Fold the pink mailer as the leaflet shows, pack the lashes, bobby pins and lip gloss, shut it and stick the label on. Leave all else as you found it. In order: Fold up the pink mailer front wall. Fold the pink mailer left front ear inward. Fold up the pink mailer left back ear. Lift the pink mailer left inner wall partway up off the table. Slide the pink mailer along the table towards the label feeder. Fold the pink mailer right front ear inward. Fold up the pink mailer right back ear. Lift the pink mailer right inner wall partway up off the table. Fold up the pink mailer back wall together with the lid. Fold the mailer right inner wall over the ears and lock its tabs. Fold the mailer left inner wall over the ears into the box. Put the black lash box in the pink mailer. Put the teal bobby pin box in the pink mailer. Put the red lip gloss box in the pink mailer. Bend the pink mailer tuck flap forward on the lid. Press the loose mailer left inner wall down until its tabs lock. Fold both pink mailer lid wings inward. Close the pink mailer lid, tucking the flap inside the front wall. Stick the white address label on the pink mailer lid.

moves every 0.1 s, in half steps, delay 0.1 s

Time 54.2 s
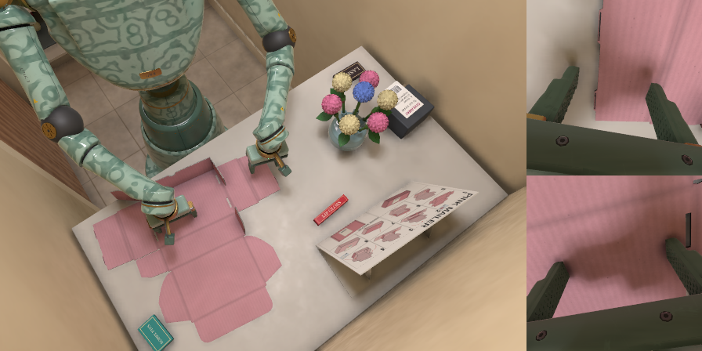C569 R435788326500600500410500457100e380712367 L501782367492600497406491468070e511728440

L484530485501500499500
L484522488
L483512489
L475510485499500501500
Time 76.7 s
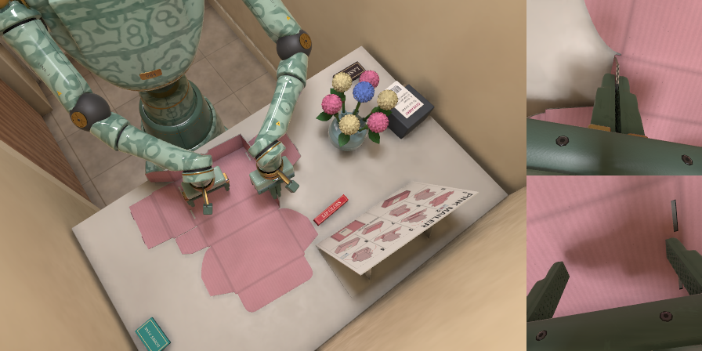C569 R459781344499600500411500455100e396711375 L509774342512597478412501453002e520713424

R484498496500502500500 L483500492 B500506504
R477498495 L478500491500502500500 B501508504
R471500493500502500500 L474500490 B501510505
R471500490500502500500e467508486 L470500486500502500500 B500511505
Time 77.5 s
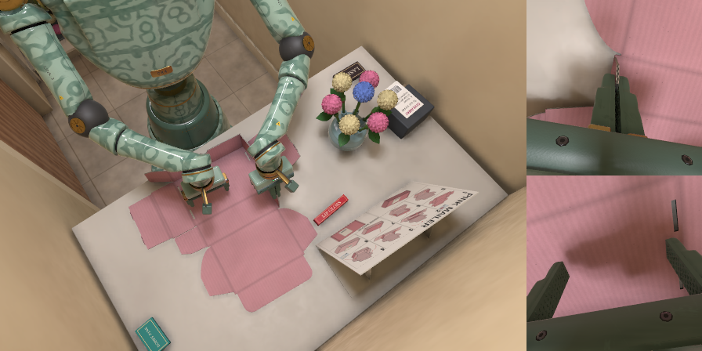C569 R459781344500600500410500455100e393715372 L509774342512597478412500453002e522714423

R457500487 L457500482 B500516508
R456498486500504500500 L455500483500504500500 B500517508
R453500486 L453500481 B501517509
R453500486500504500500 L453500481500504500500 B501518509
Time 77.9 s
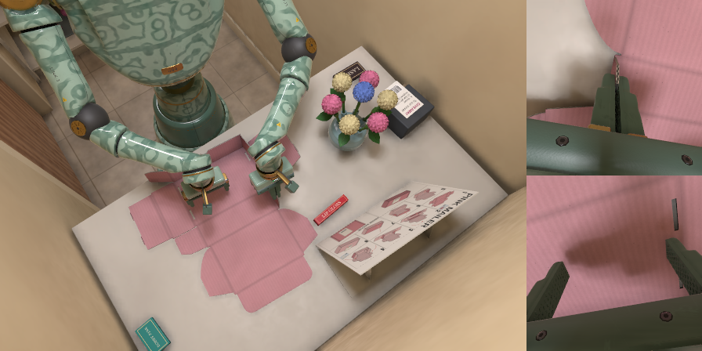C569 R459781345500600500410500455100e393717372 L509774342512597478412500453002e523715423

R454500485500504500500 L454500479500504500500 B501517509
R454500485500504500500 L454500482 B500517508
R454500488 L454500482500504500500 B501516508
R457500487500502500500 L457500482 B501516508
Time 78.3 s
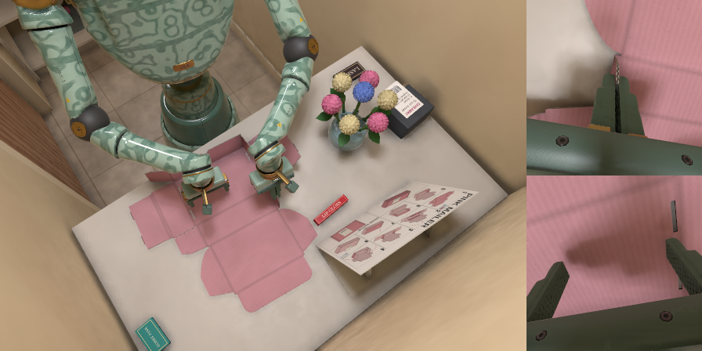C569 R459781344500600500410500456100e393719372 L509774342513597478412501453002e525715422

R460498487500504500500 L458500483500504500500 B501515508
R463500487 L463500484 B500514507
R466500490 L467500486500502500500 B500513507
R467500491500502500500 L468500487500502500500 B500512506
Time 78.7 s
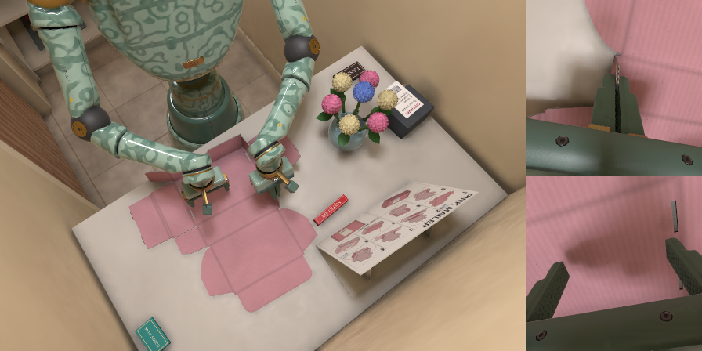C569 R459781344500600500411500455100e393719372 L509774342512597478412501453002e525714422

R474498492 L473500488 B501510505
R477500492499502501500 L478500491500502500500 B501508504
R481500494 L481500491500502500500 B500507504
R486500495500502500500 L487500493 B500506503
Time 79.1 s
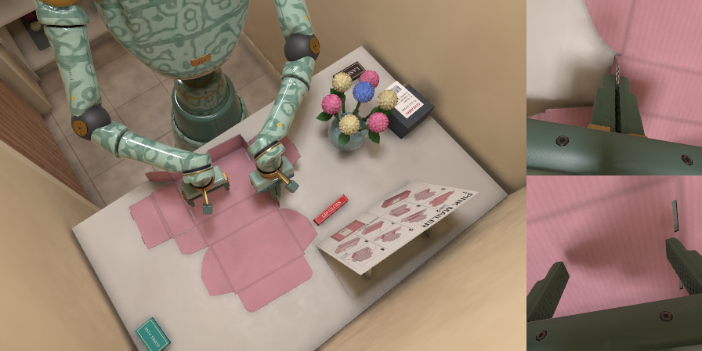C569 R460781344500600500411500455100e393719373 L509774342512597478412501453002e525714422

R490498499 L491500497
L496500499 B500502501
hold
hold
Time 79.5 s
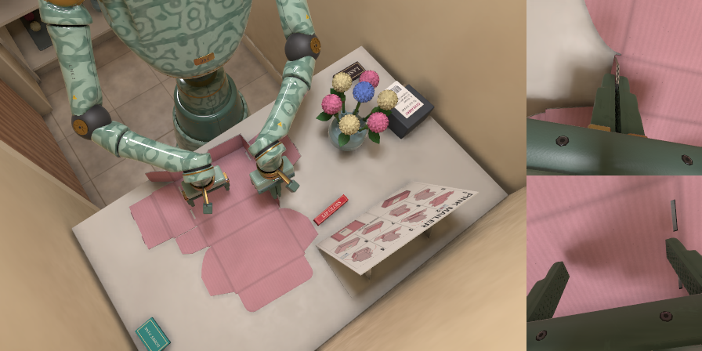C569 R460781345500600500411500455100e393719373 L510774342512597478412500453002e525713422

hold
R476468497500500500491 L500500500500500500528
R450436492500498500463 L500496500501500501536
R432422500 L500480500509500508500
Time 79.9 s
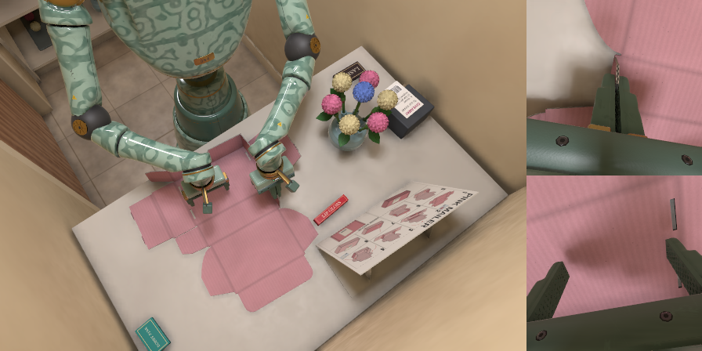C569 R458779345500600500411500455092e391719373 L510774342512597478412500453004e525713422

R426426516500498500470 L497460500516498518510
R424436535 L497450500522498523500
R426450554501498501473 L492452503522500523500
R433474572501498501500 L464466518515500514500
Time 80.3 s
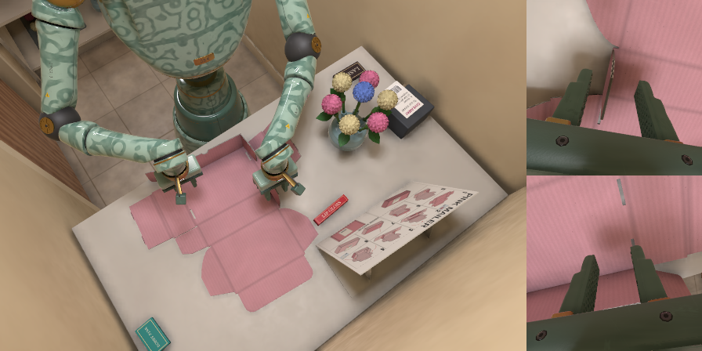C569 R442763348500600499411500454019e370712371 L509767342500599490413495452045e525708417

R440494586501498501494 L432482535509500503516
R443508594501498501500 L414492546507500495500
R445520591501496501500 L413500544507500495527
R454548567e452514549 L425524537507500495500
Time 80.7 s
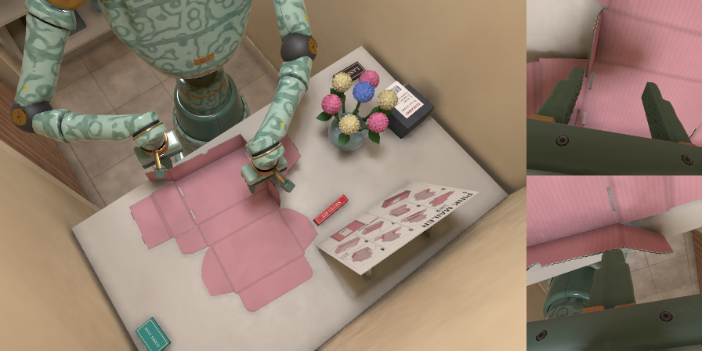C569 R430762366500600499412500453000e356710377 L496763349498600496413497451075e520711419

R466576540 L439552528506500497513
R476596514 L458576519
R483596498500498500500 L476584508
R490562493 L489578503
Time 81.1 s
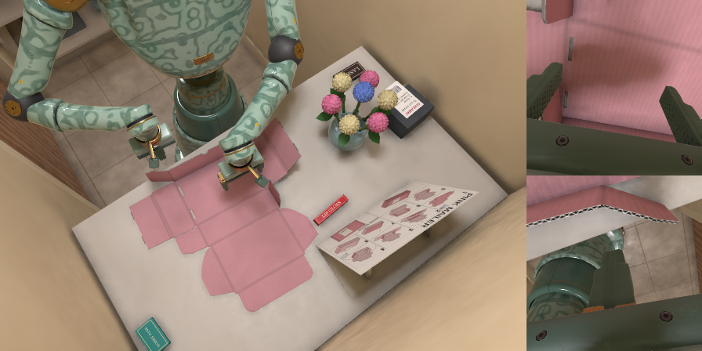C569 R423776373500600500412500452000e352714384 L485773354500600500413500451100e514714420

L493568502500500500500
R500500500 L496552502
L500540500
L503522500
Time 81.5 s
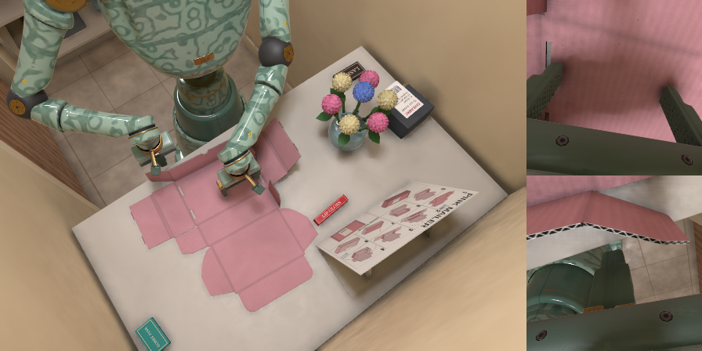C569 R422784372500600500413500451000e352716387 L483787354500600500413500451100e508715420

hold
hold
hold
hold
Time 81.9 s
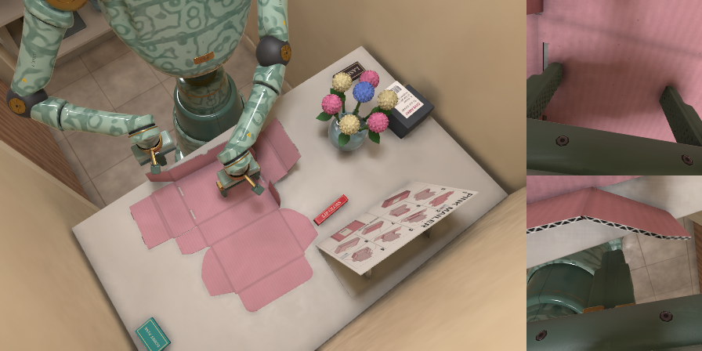C569 R422784372500600500413500451000e352716387 L483787354500600500413500451101e507714419

hold
R503500494
R504500493
R503500494
hold
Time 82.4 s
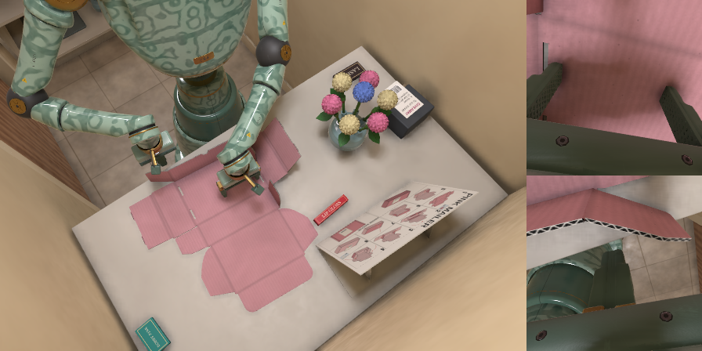C569 R422784372500600500413500451000e353716386 L483787354500600500413500451101e507714419

hold
R482500470
R467500442
R472500425
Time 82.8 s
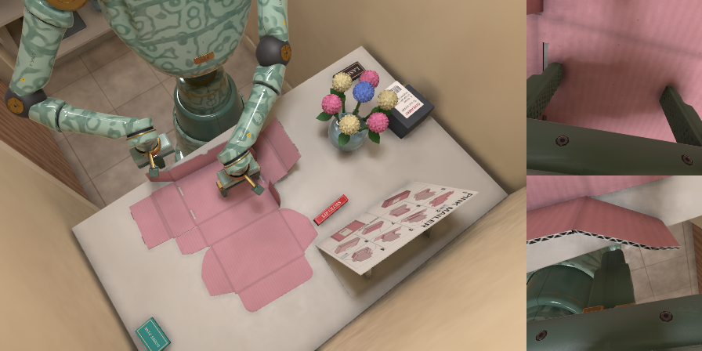C569 R419784366500600500413500451000e351714385 L483787354500600500413500451101e507714419

R487500423
R503500426
R516500436
R529504445
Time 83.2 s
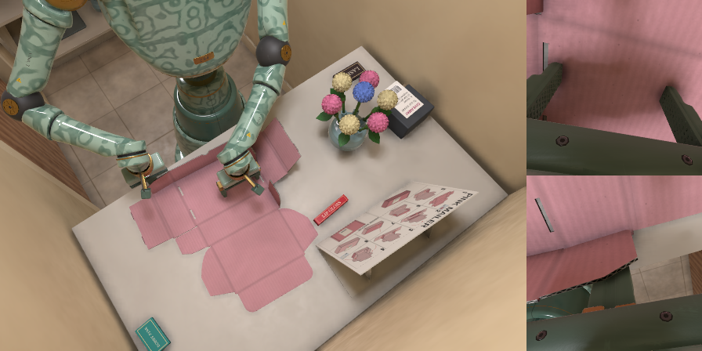C569 R418784354500600500413500451000e352712382 L483787354500600500413500451101e507714419

R539510452
R552512464
R563510474501500499500
R566508490503500494500
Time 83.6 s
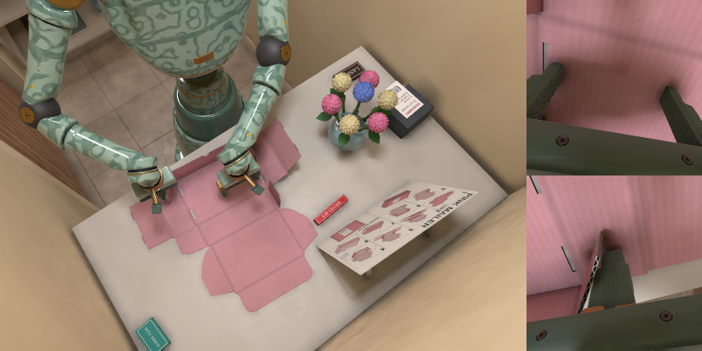C569 R427785345500600500413500451000e362715378 L483787354500600500413500451101e507714419

R564506502504500490500
R557506518508500486500
R551504528509500484500
R544504541509500484500
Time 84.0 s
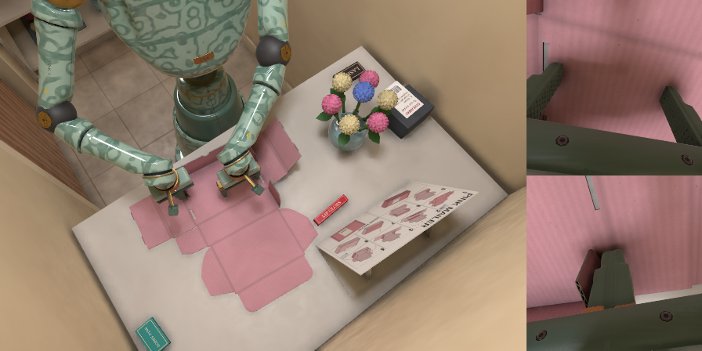C569 R439786347508600504413509451000e371718377 L483787354500600500413500451101e507714419

R534502548507500487500
R520502549504500493500
R509500544
R504502528
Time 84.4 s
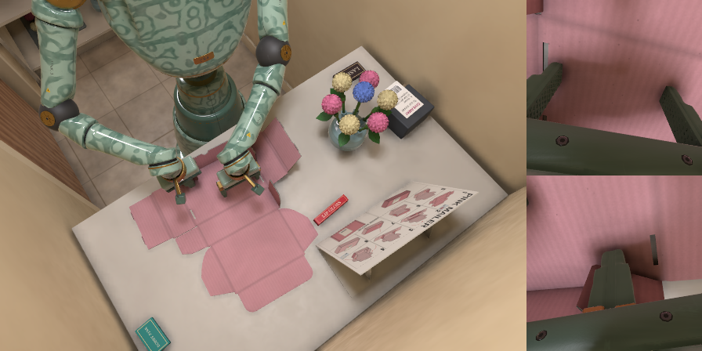C569 R445787357515599508414517452000e371721380 L483787354500600500413500451101e507714419

R500500506501500499500
R499496472504500496500
R498490443505500494500
R506484423
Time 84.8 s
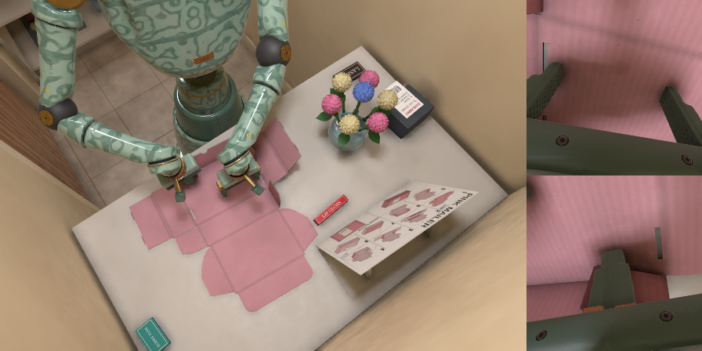C569 R445786356517598509414519452000e370721380 L483787354500600500413500451101e507714419

R514480417
R513486444
hold
R500500494
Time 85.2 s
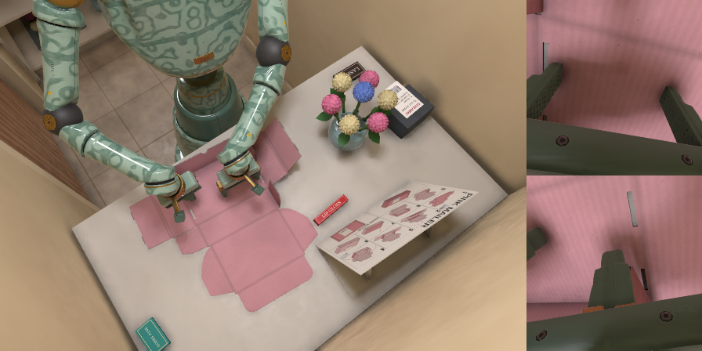C569 R447783343518598510415521452000e376718375 L483787354500600500413500451101e507714419

hold
hold
hold
hold
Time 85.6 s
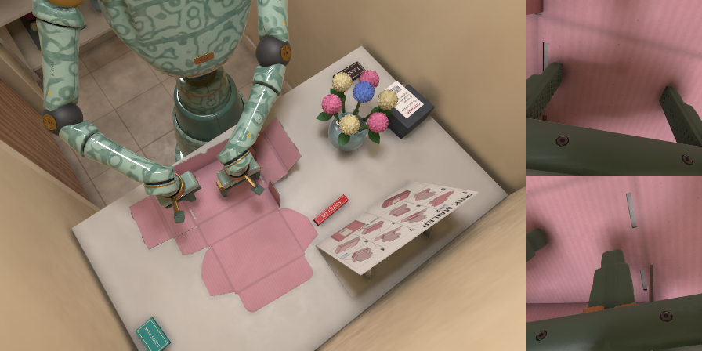C569 R447782343518598510415521452000e376718375 L483787354500600500413500451101e507714419

R500504497
hold
hold
hold
R506494459497496503500
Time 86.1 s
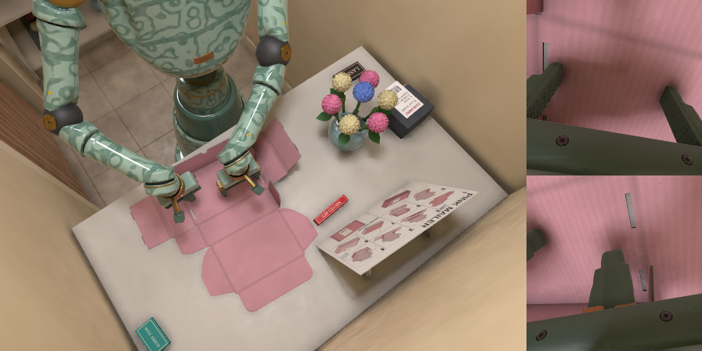C569 R447783343518598510415521452000e376718375 L483787354500600500413500451101e507714419

R507488416495490509540
R499492395493488510500
R486504394493490510540
R477512392493490510530
